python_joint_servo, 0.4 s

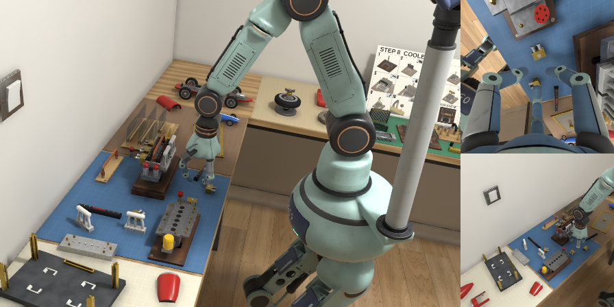R joints 16 18 130 6 25 51, 337 -99 86, 1 0 -100, 31 -95 0, 33, tips 0 -25 146, 21 12 147, -21 12 146. Torso joints 270. Base. Camera 589 962 851, -25 -81 -52, -97 21 14
arm.servo_j([0.273, 0.306, 2.262, 0.101, 0.428, 0.896])
arm.gripper.move(0.033)
arm.move_thumb(0.000, -0.025, 0.146)
arm.move_index(0.021, 0.012, 0.147)
arm.move_middle(-0.021, 0.012, 0.146)
torso.move(0.270)
base.move(0.000, 0.000, 0.000)

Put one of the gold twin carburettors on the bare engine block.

arm.servo_j([0.433, 0.376, 2.354, 0.202, 0.280, 0.782])
arm.gripper.move(0.034)
